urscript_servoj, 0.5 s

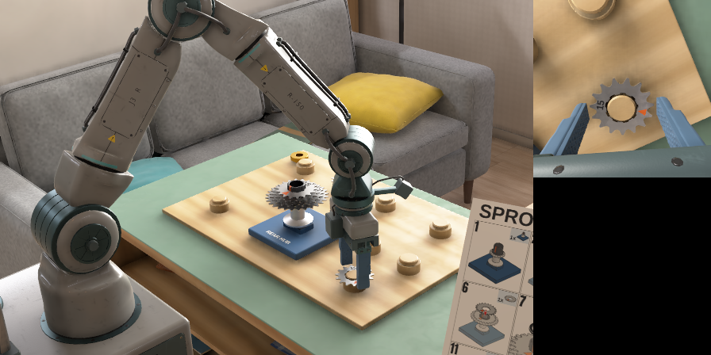R joints 5 30 -30 116 23 40 -25, 451 -220 45, 0 0 -100, -41 -91 0, 70. Torso joints 529. Base. Camera -430 -1121 850, 55 71 -44, 77 -64 -6
servoj([0.0951, 0.5184, -0.5161, 2.0178, 0.3974, 0.7010, -0.4378])
rq_move(93)
set_torso([0.529])
set_base([0.000, 0.000, 0.0000])

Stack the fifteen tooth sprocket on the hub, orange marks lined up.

servoj([0.0903, 0.5263, -0.5163, 2.0206, 0.3959, 0.6879, -0.4335])
rq_move(135)
set_base([0.000, 0.000, -0.0003])
